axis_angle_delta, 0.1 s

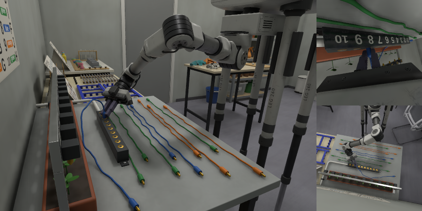R 796 -97 59, 64 55 -54, -65 76 0, 12. Base. Camera 950 687 370, -42 -84 -33, -90 44 3

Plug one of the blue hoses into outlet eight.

position: -0.1 0.0 -0.1; rotation: -0.52 0.85 -0.08 0.7; gripper: 2.7
